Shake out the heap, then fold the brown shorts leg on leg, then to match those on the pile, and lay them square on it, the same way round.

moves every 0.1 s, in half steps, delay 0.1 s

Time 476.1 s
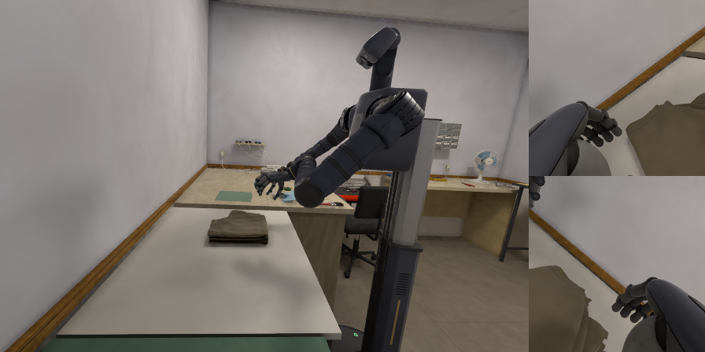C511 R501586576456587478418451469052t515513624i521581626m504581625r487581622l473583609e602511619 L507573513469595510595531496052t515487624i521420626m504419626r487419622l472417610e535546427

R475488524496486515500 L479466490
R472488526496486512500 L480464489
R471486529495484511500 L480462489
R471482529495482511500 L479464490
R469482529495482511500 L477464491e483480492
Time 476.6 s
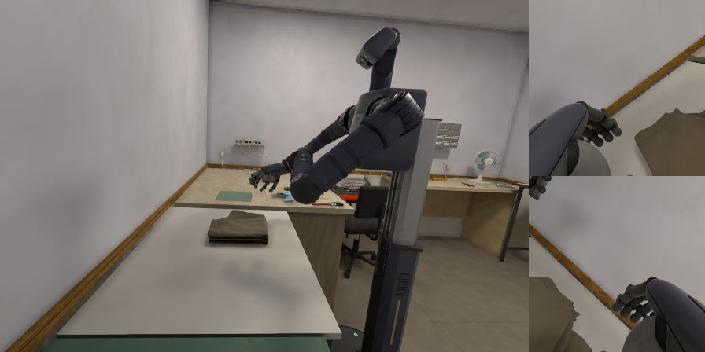C511 R493582583450580468430441460052t515513624i521581626m504581625r487581622l473583609e594509620 L501564510470595510595531496052t515487624i521420626m504419626r487419622l472417610e532543426

R467480530494482509500 L476466490e482478491
R467478530494482509500 L476466490
R467476530496482508500 L476466490
R467474530497482509500 L477468491
R470474530496484508500 L478470493
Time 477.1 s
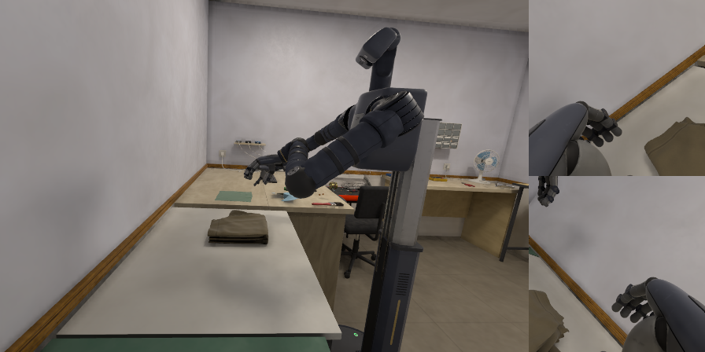C511 R484575591450574456443433452052t515513624i521581626m504581625r487581622l473583609e584512617 L495554508470595510595531496052t515487624i521420626m504419626r487419622l472417610e528538424

R474478525496486508500 L482476495
R481484518497490507500 L485482496
R488490511498494504500 L491488497
R492492506 L495492496
hold
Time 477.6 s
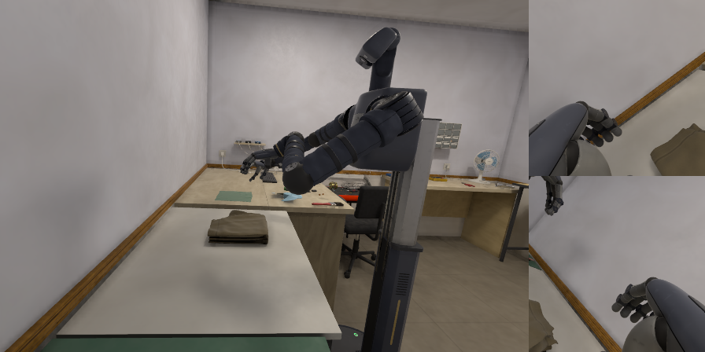C511 R480571596451571449451429450052t515513624i521581626m504581625r487581622l473583609e576515614 L491550507470595510595531496052t515487624i521420626m504419626r487419622l472417610e526536423

hold
hold
R500502500 L500504500
R500510500e500510500 L500512500e496508498
R500522500e500524500 L500522500e496520498
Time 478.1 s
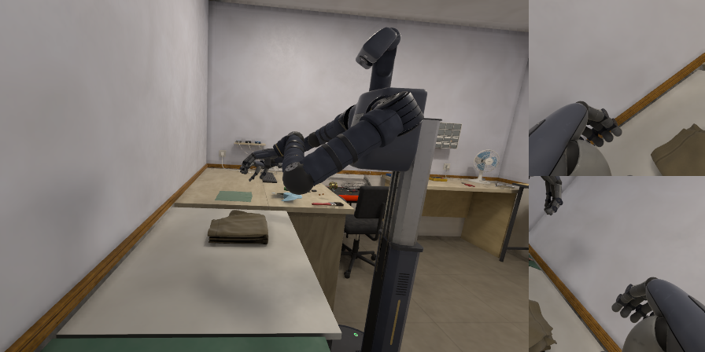C511 R479572596451571449450429450052t515513624i521581626m504581625r487581622l473583609e576516614 L491551507470595510595531496052t515487624i521420626m504419626r487419622l472417610e526536423

R500536500e500536500 L500534500e499534498
R500546500e496542498 L500544500e502542499
R499552498e495548496 L500552500e503546498
R500546500e499544498 L500546500e503544498
R502540499e500540500 L502542499e502542499
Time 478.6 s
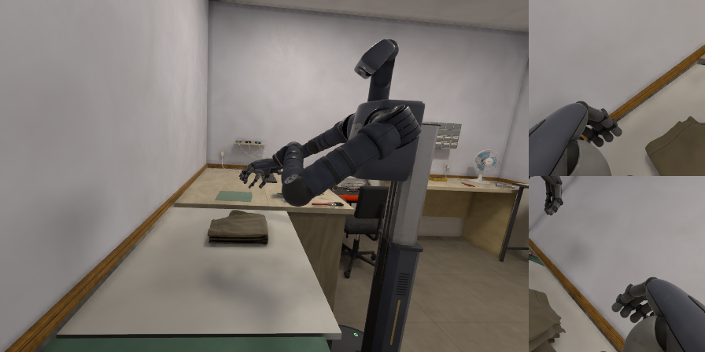C511 R479584595451571449451429450052t515513624i521581626m504581625r487581622l473583609e575527613 L491563507470595510595531496052t515487624i521420626m504419626r487419622l472417610e526547423

R501534502e501538502 L502536499e499538498
R500538500e500540500 L502538499e499538498
R500540500e500540500 L500540500e500540500
R500538500e500538500 L500538500e500540500
R500538500e500538500 L500538500e500538500
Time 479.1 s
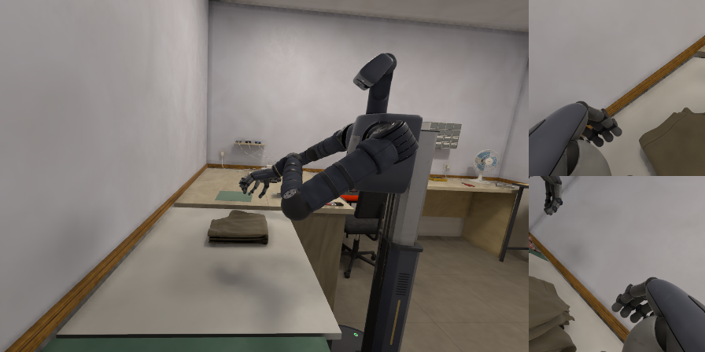C511 R479595596451571449450429450052t515513624i521581626m504581625r487581622l473583609e575538613 L491574507470595510595531496052t515487624i521420626m504419626r487419622l472417610e526558423

R502538499e500538500 L500538500e499538498
R502538499e500538500 L500538500e499540498
R500538500e500540500 L500538500e500540500
R500536500e500538500 L500536500e500538500
R500536500e500536500 L500536500e499538498
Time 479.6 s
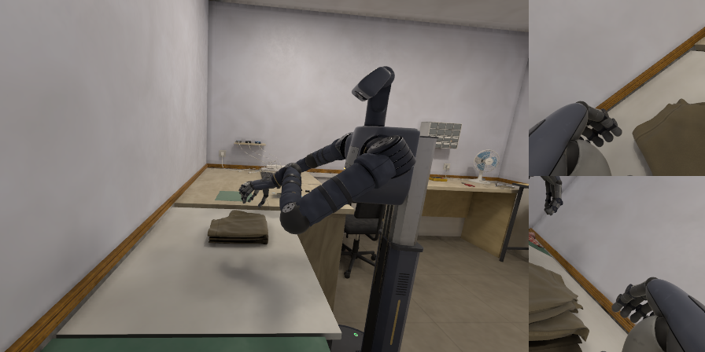C511 R479605596451571449450429450052t515513624i521581626m504581625r487581622l473583609e576548613 L491584507470595510595531496052t515487624i521420626m504419626r487419622l472417610e526568423

R500534500e501536502 L502534499e497538499
R500528500e503534505 L502528499e496536501
R500516500e503520505 L500516500e496522501
Re501508502
hold
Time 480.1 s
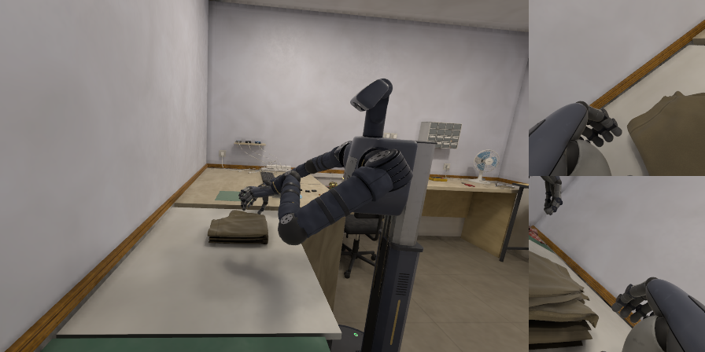C511 R479611596451571449450429450052t515513624i521581626m504581625r487581622l473583609e576555614 L491590507470595510595531496052t515487624i521420626m504419626r487419622l472417610e526575423

hold
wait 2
L500500500
R502498499e502502503 Le498506501
Re506506505 L500498500e497510502
R500498500e508510509 Le493516504
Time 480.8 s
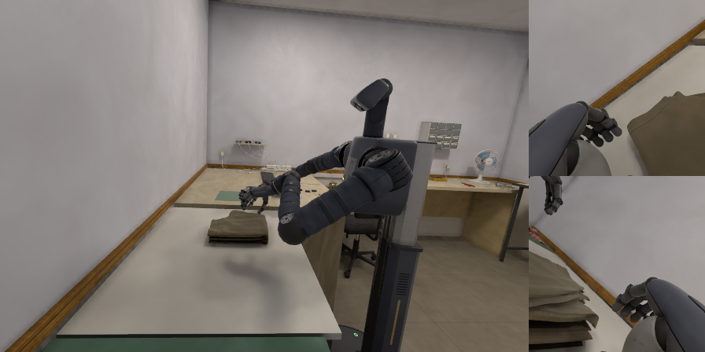C511 R480611595451571449451429450052t515513624i521581626m504581625r487581622l473583609e577555614 L491590507470595510595531496052t515487624i521420626m504419626r487419622l472417610e525576424

Re510512510 Le490518507
Re512516511 Le488522508
Re512518511 Le488522508
Re511518509 Le488522508
Re510518508 Le490520510
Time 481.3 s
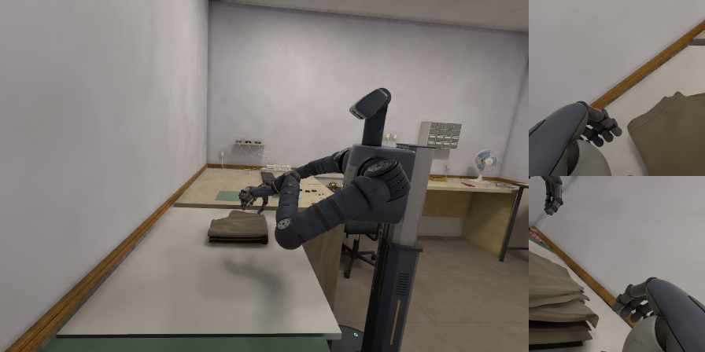C511 R479611596451571450450429449052t515513624i521581626m504581625r487581622l473583609e580559617 L491590507470595510595531496052t515487624i521420626m504419626r487419622l472417610e523582426

Re509516506 Le490518507
R500500500e506514505 Le492516506
Re505512504 L502502499e495512503
Le497508502
L500500500
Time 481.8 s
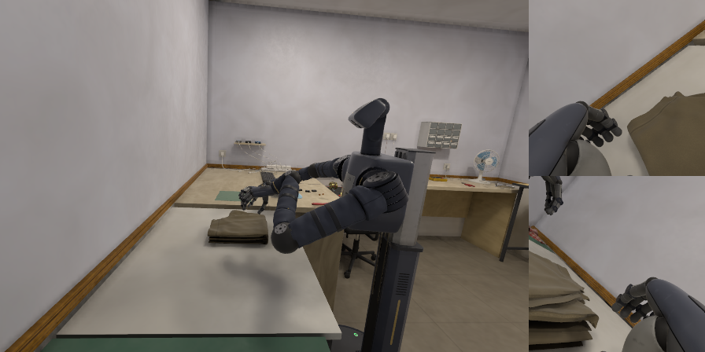C511 R479611596451571449450429450052t515513624i521581626m504581625r487581622l473583609e582563618 L491590507470595510595531496052t515487624i521420626m504419626r487419622l472417610e521585428

hold
hold
hold
R496504498498498501500r500499500l500499500
R492508498497498502500t500507500i500497500m500499500r500497500l500497500
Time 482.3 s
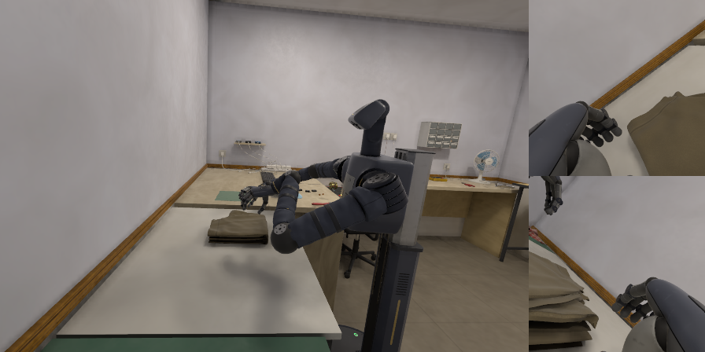C511 R479611595451570449451429450052t515513624i521581626m504581625r487581622l473583609e582563618 L491590507469595510595531496052t515487624i521420626m504419626r487419622l472417610e521585428

R486512497496498505500t500503500m500497500
R481514494495498506500t500508499i500496499m500498500r500496500l500496500
R478516493495498506500t501518496i500490498m500494499
R478516493495496506500t500503500i500495500m500496500r500496500l500496500
R479516495493496507500m500496501
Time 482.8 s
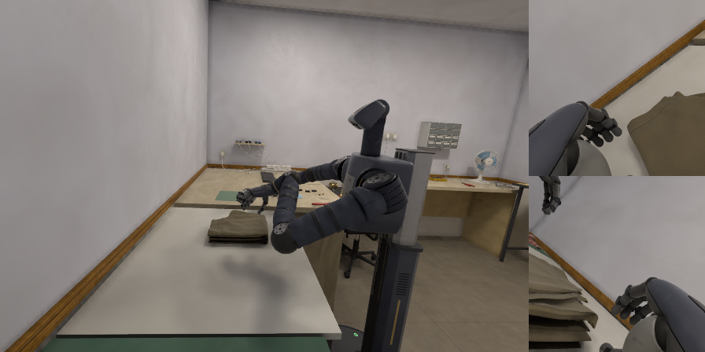C511 R474615594448565444456424452030t516528622i521572624m504575624r487576622l473578609e575569614 L491590507470595510595531496052t515487624i521420626m504419626r487419622l472417610e521585428

R479516495492498506500t499498502i500500501m500500501r500495500l500496500
R481516494492498506500t501514497i500493499m500497499r500497500
R481514494495496506500t500501500i500499500m500499500r500497500l500497500
R484512494496498505500t500507498i500494499m500495499
R489508495498500504500t499492502i500502501m500498501
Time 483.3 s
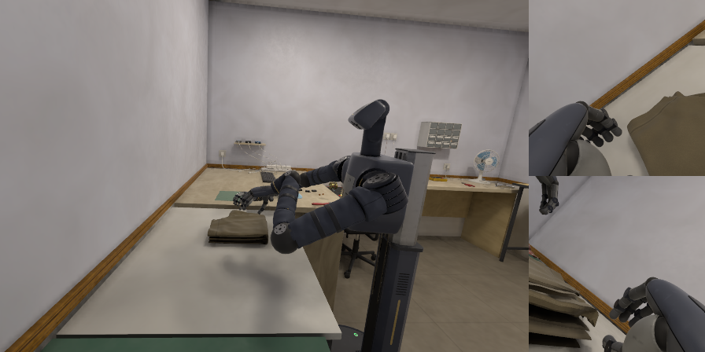C511 R469618592447558439462419456027t516529623i521569625m504573625r487571622l473573609e565576607 L491590507470595510595531496052t515487624i521420626m504419626r487419622l472417610e521585428

R496504498498500501500t500501500i500498500m499500500
R500502500t500494502i500502501m500499501
Ri500501500m500499500
Rt500496501
Ri500501500
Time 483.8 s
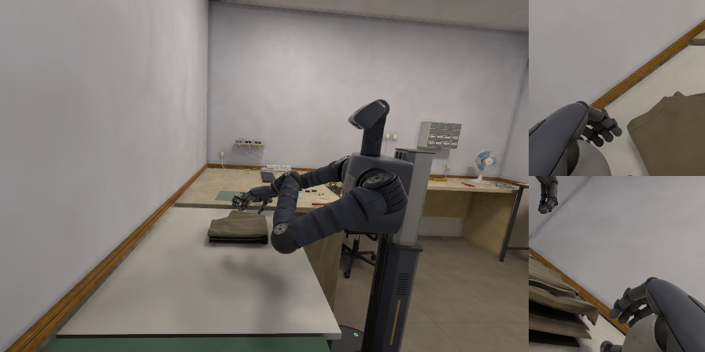C511 R468619592446558438462418457031t515524625i521569625m504570625r487571622l473573609e564577606 L491590507470595510595531496052t515487624i521420626m504419626r487419622l472417610e521585428

R500498500i500501500
R500494500502498499500t500498500i500502500m500502500r500501500l500501500
R501488497505498497500
R501484497507498493500t500497500i500503500m500503500r500503500l500503500
R502478496509496492500r500503500l500503500
R502474496510496490500t500497500i500503500m500503500r500504500l500504500
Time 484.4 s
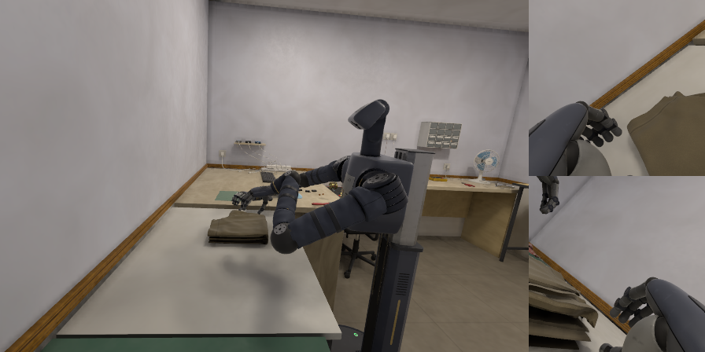C511 R469617592450562440460422453036t515522625i521572625m504573625r487573622l473575609e566573609 L491590507470595510595531496052t515487624i521420626m504419626r487419622l472417610e521585428

R502476492513496487500t500496500i500503500m500503500r500504500l500504500
R503478491513496487500i500503500m500503500
R504484488513494487500t500496500i500504500m500504500r500503500l500503500
R503492486513494487500
R503496483513496487500t500497500i500503500m500503500r500503500l500503500
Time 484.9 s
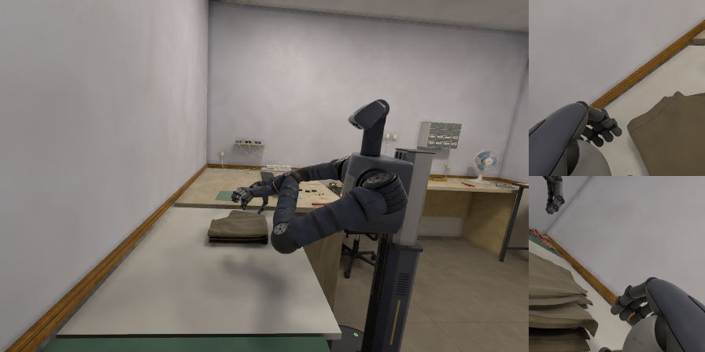C511 R470612589460574446454433442045t515517625i521577625m504577625r487578622l473580609e568565613 L491590507470595510595531496052t515487624i521420626m504419626r487419622l472417610e521585428

R503498479514496488500t500497500i500503500m500502500r500503500l500503500
R503500472515496487500i500502500
R503502469515496487500t500497500i500502500m500502500r500502500l500502500
R501502470514498488500
R501502470514498488500t500498500i500502500m500502500r500502500l500502500
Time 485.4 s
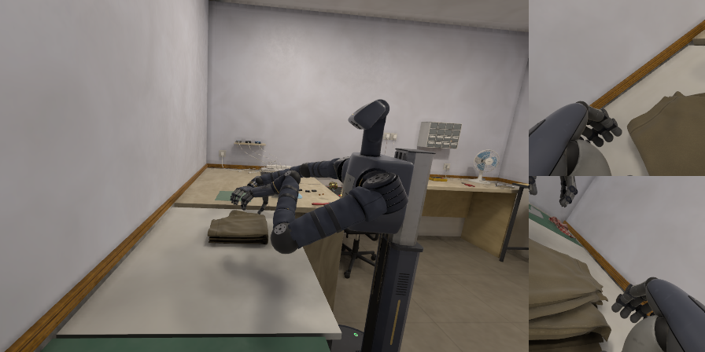C511 R471612583472585455449447432052t515513625i521580625m504580625r487581622l472583609e568560614 L491590507470595510595531496052t515487624i521420626m504419626r487419622l472417610e521585428

R501504473513496487500
R500506476513496487500t500498500i500502500m500502500r500502500
R499506484512496489500
R500506493510498493500
R501512497
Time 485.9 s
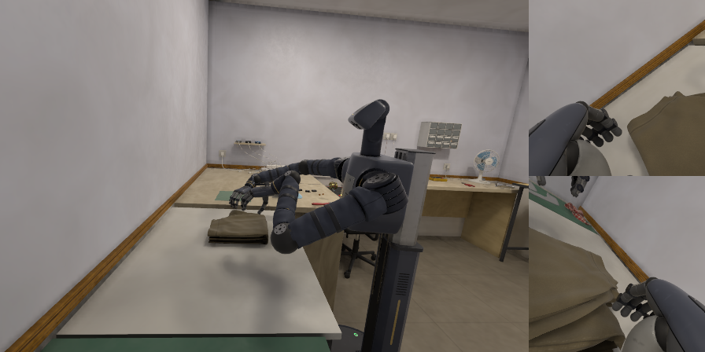C511 R471614578483592465446461425057t515511625i521583625m504583625r487583622l472585609e565557613 L491590507470595510595531496052t515487624i521420626m504419626r487419622l472417610e521585428

R501516497
R500520500
R498522501
R499524498
R499524498
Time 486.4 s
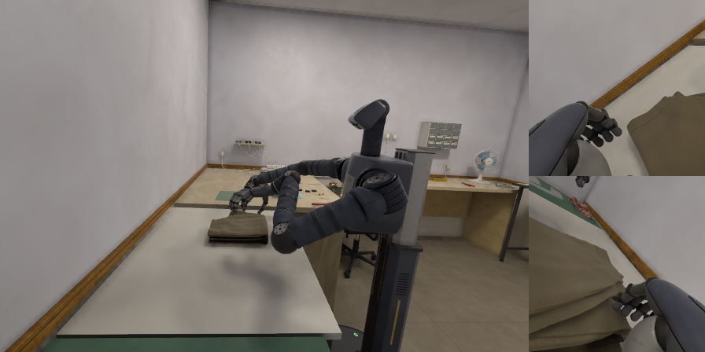C511 R471619578483593466445463425057t514510625i521583625m504583625r487583622l472585609e564559612 L491590507470595510595531496052t515487624i521420626m504419626r487419622l472417610e521585428

R500520500
R499522498499498498500t501500500
R498524497t501498500 L497502499502500499500
R497524495
Rt500496500
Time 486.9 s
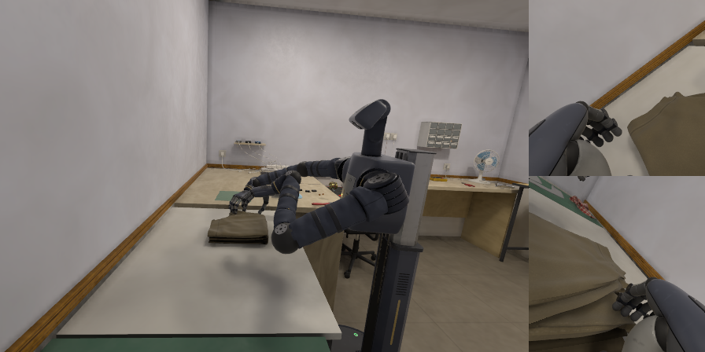C511 R471621578484593466445463425054t516514624i521583625m504583625r487583622l472585609e562560611 L492590507470595510595531496052t515487624i521420626m504419626r487419622l472417610e521586427

Rt499495501
Rt499494501 L496502501
Rt499493501
Rt499492501
Rt499491501
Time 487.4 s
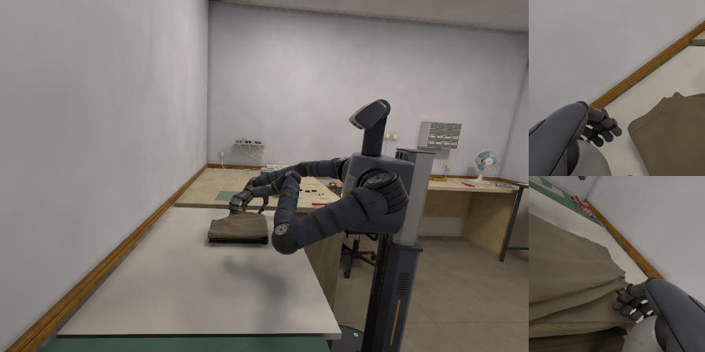C511 R471622577484593466445463425054t516514624i521583625m504583625r487583622l472585609e562560611 L492590506470595511595531496052t515487624i521420626m504419626r487419622l472417610e521586427

Rt499491501
R502520499t499490500
Rt498489500
hold
R501516502t498488500
R501510502t498488500
R501498502t498487500e499490503
R501486502e503484505
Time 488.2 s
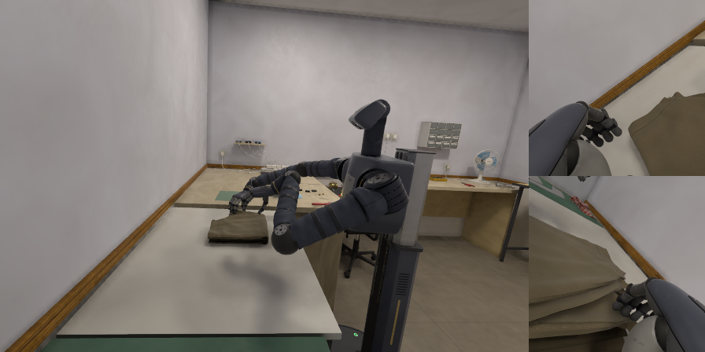C511 R471622577484593466445463425062t514506625i521583625m504583625r487583622l472585609e562559611 L491590506470595510595531497052t515487624i521420626m504419626r487419622l472417610e521586427

R500468500t500499500
R502458499t501507500
R502456499t501508500
R500458500t501501500i500498500m500499500r500499500 L500500500
R501464502498502501500t501501500i500503500m500502500r500502500l500503500
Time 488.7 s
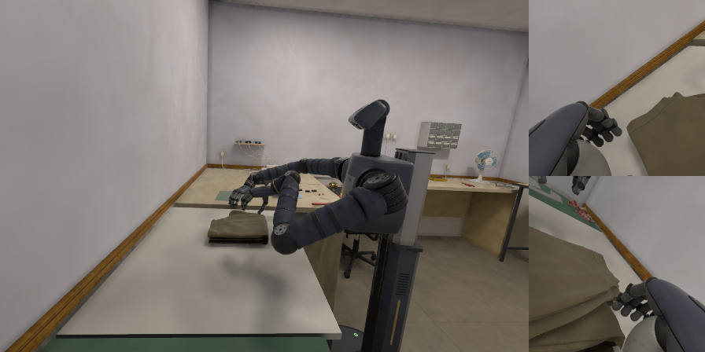C511 R471611578484593466446463425059t514508624i521583625m504583625r487583622l472585609e564554613 L491590507470595510595531496052t515487624i521420626m504419626r487419622l472417610e521586427

R504466502499504503500t501497500i500505500m500505500r500505500l500505499
R508466509498506504500
R511466512498506504500t500497500i500504500m500504500r500505500l501501500
R514468517498506504500t500496500i500504500m500504500r500504500l501501500
R516470520498506504500i500504500m500504500r500504500l500501500
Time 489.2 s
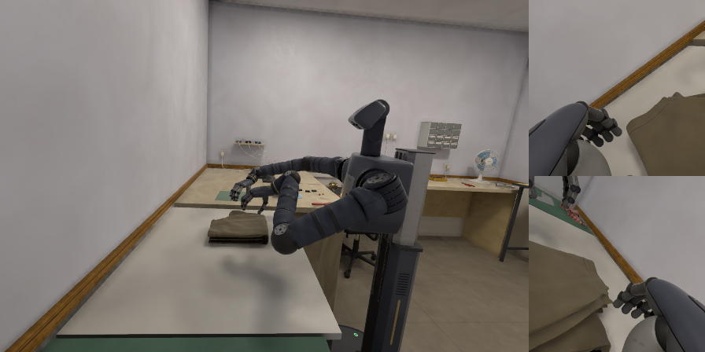C511 R473602581479591465443459429071t515504624i521589625m504589625r487590622l473590609e570551617 L491590507470595510595531496052t515487624i521420626m504419626r487419622l472417610e521586427

R520470525498506504500t500495500i500505500m500505500r500504500l499505498
R522472526498506504500m500504500r500504500l499505498
R525474529497506502500t500495500i500505500m500505500r500505500l500506498
R525474534497506502500t500496500i500504500m500504500
R527476537498506504500t500495500i500505500m500505500r500505500l500504498
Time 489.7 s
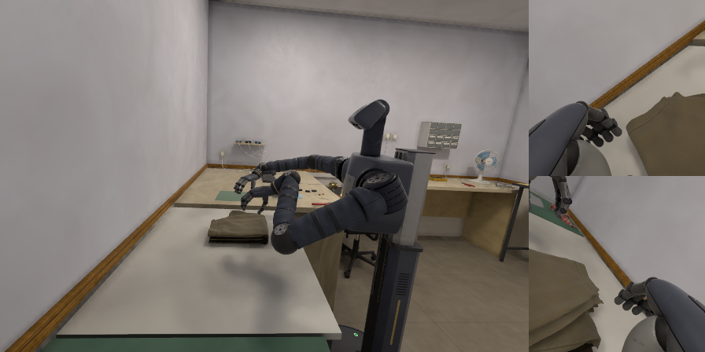C511 R479595588474590465440456433083t515498624i521596626m504596625r487596622l472597606e580549620 L491590507470595510595531496052t515487624i521420626m504419626r487419622l472417610e521586427

R530478537498506504500t500496500i500504500m500504500r500504500l500503498
R528484534497504502500t500496500i500503500m500504500r500504500l499504498
R521488527497504502500i500502500l499505498
R513492520 L500500500
R510496510
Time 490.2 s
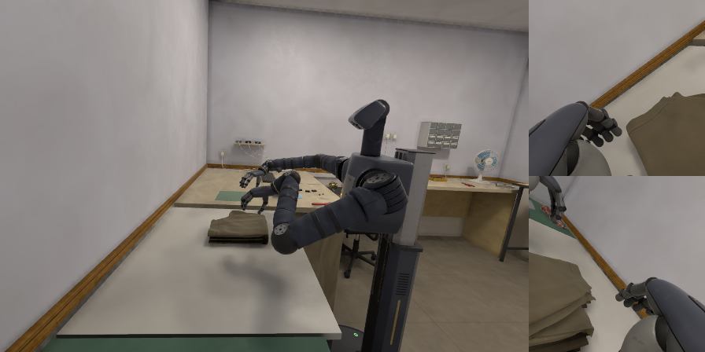C511 R485591596470588464439453436093t515492624i521601625m504601625r487601622l472600605e588548622 L491590507470595510595531496052t515487624i521420626m504419626r487419622l472417610e521586427

hold
R501500502
hold
hold
R503498501 L499498496t500501501r500499500l500499500
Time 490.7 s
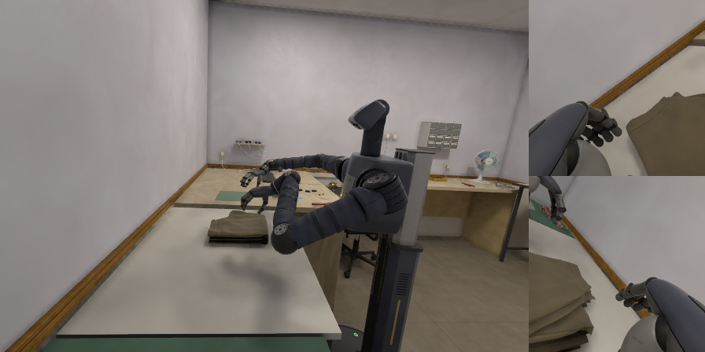C511 R485590597470588464439453436093t515492624i521601625m504601625r487601622l472601604e589547622 L491590507470595510595531496052t515487624i521420626m504419626r487419622l472417610e521586428

R504496502501502502500i500501500m500501500r500501500 L500498490499500503500t500503501i500497500m500498500r500497500l500497500
R505490504499502503500 L501496480t500503500
R509488506497502502500t500499500r500502500 L500492471499498503500t500503500i500496500m500496500r500496500l501497500
R510486508497504502500m500501500 L499490462499498506500t500503500i500496500m500496500r500496500l501497500
R511484509498504504500t500499500i500501500m500501500l500501499 L498488458499498506500t500504500i500496500m500496500r500496500l500496499
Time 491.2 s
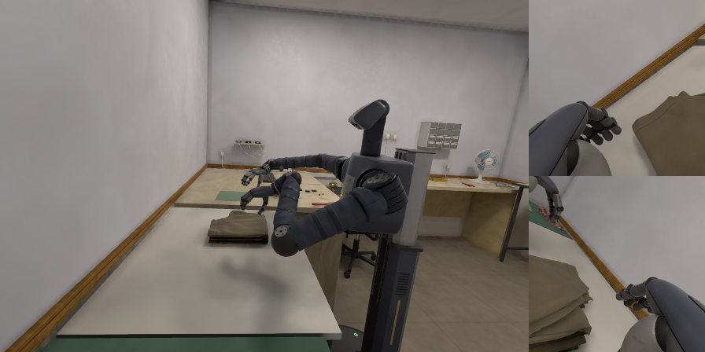C511 R487588598468587463438451438095t515492624i521602625m504602625r487603622l472601604e592547622 L491588501467594510594534497060t515491625i521416626m504416626r487415622l473413610e521586422

R512480511498504504500t500499500 L499488455499498506500t500505500i500496500m500495500r500496500l500497499
R514480510497502502500m500501500r500501500 L499488455499498506500t500505500i500496500m500495500r500496500l500497499e501492458
R515482512497504502500t500499500m500501500 L499488455500498507500t500505500i500495500m500495500r500495500l500494498e502490457
R512482511498504504500t500499500i500502500m500502500r501501500l500501500 L499488455500498507500t500505500i500495500m500495500r500495500l499493498
R512480511498504504500t500499500 L500488457499498506500t500505500i500495500m500495500r500495500l499494498
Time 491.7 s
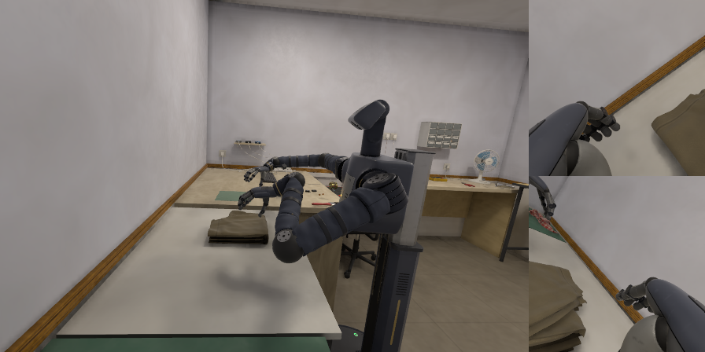C511 R491582602463585462438448442096t515490624i521603625m504604626r487604622l471603603e597546623 L490585487461591509592540499076t515498625i521408626m504408626r487407622l473407608e522584411

R514482510497502502500t500499500r500501500 L500488457497498507500t500505500i500495500m500495500r500495500l500495498
R512482511497502502500 L499488455497498507500t500505500i500495500m500495500r500495500l500495498
R513482513497504502500t500499500i500501500m500501500r500501500l500501500 L499488455499498506500t500505500i500495500m500495500r500495500l500496498
R512482511498504504500 L499488455499498506500t500505500i500496500m500495500r500495500l500497498
R512482511498504504500t500499500i499501500m500502500r500501500 L499488455499496506500t500505499i500496499m500495499r500495500l500496498e511488456
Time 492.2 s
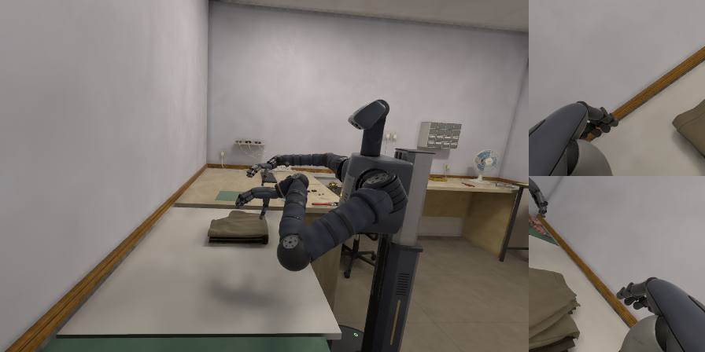C511 R494578605460583461437445445096t515489623i522605625m504605626r488605622l472602603e602545623 L490582477456589507590544499091t514506625i521400626m503401626r487400622l473402606e525583400

R512482511497504502500l500502499 L497488456500496507500t501504499i500496499m501495500r500495500
R514482510497504502500t500499500i500501500r500501500 L498488458500498507500t501504499i500495499m501495500r500495500l499494497
R511484509 L499490462
R510486508498502501500 L500492468499498503500t500503499m500498500r500497500
R506492505498502501500 L499494477499498503500
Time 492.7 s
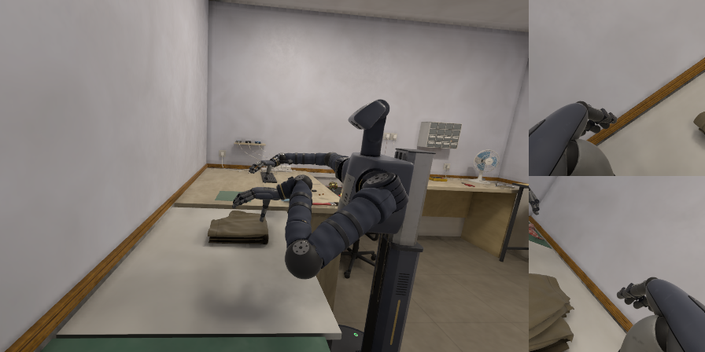C511 R497573607458582461437442448096t515488623i521605624m504606626r488606622l472604602e606544623 L489579466451587506587549501096t515511623i521396625m504395626r487394622l472396603e529581389

R503496505 L498496487499500503500
Lm500499500
hold
L500500500
hold
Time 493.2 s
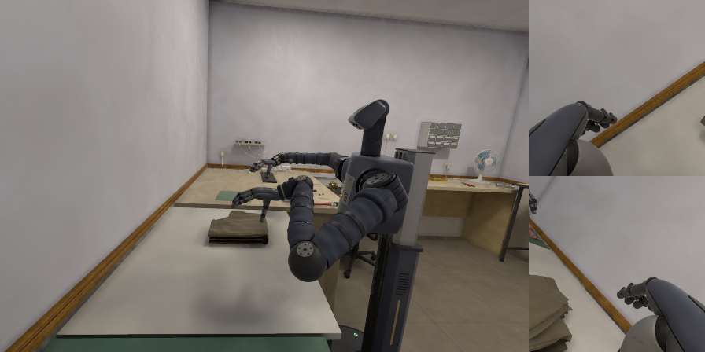C511 R497573608457581461437442449096t515488623i521606624m504606626r488606622l472604602e607544623 L489578464450587505587550501096t515512623i521396625m504394626r487393622l472396602e530580387

hold
hold
hold
hold
hold
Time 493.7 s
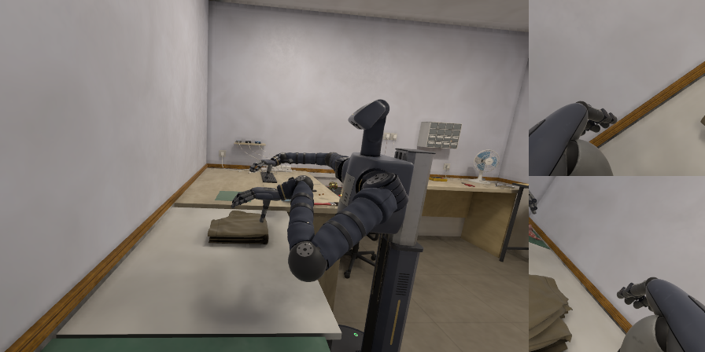C511 R497573608457581461437442449096t515488623i521606624m504606626r488606622l472604602e607544623 L489578464450587505587550501096t515513623i521396625m504394626r487393622l472396602e530580387

hold
hold
hold
hold
hold
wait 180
done
